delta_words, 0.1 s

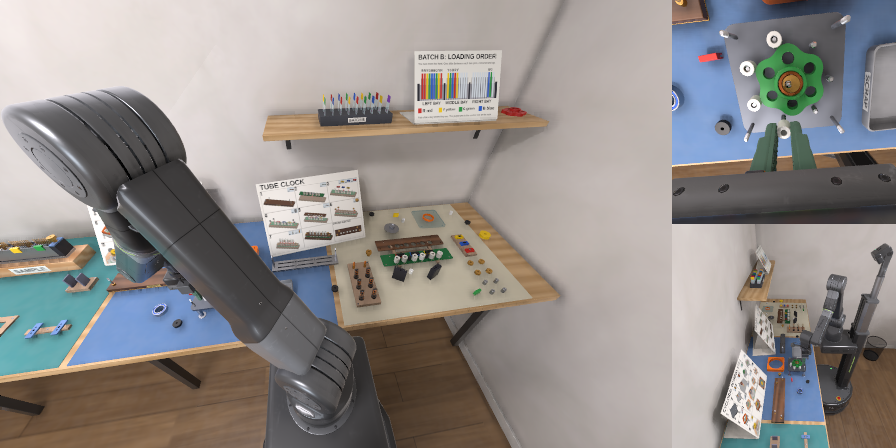R -403 617 370, 0 100 0, 99 0 13, 13. Base. Head -9 41. Camera 723, 0 66 75, 100 0 0

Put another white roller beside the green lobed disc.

R down 2 close 13 B500500500
